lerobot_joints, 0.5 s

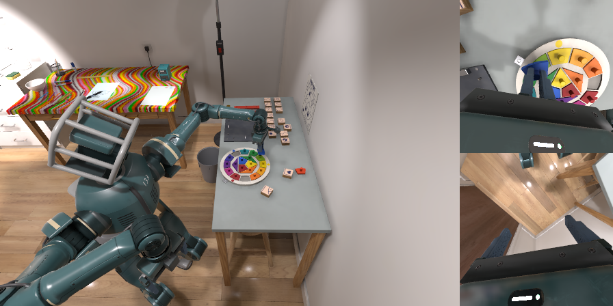R joints 134 32 -103 97 -52 97 -117, 398 -124 283, 0 0 -100, 0 100 0, 110. L joints 72 101 -71 87 -87 88 -8, 310 631 76, 6 2 -100, 11 -99 -1, 12. Torso joints 278. Base. Camera 697 -232 967, -40 59 -70, 85 53 -4
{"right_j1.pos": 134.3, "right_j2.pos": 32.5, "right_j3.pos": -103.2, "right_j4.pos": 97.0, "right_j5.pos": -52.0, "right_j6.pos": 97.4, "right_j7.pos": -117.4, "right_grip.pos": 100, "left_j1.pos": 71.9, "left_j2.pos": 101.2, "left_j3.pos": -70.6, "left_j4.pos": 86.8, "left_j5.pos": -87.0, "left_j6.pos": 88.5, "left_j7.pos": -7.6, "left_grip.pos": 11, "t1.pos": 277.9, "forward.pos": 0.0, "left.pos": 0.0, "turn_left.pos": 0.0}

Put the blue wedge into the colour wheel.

{"right_j1.pos": 134.3, "right_j2.pos": 32.5, "right_j3.pos": -103.2, "right_j4.pos": 97.0, "right_j5.pos": -52.1, "right_j6.pos": 97.4, "right_j7.pos": -117.3, "right_grip.pos": 100, "left_j1.pos": 71.6, "left_j2.pos": 109.7, "left_j3.pos": -73.0, "left_j4.pos": 96.3, "left_j5.pos": -84.7, "left_j6.pos": 84.4, "left_j7.pos": 26.4, "left_grip.pos": 0, "t1.pos": 277.9, "forward.pos": -0.1, "left.pos": 0.1, "turn_left.pos": 0.0}
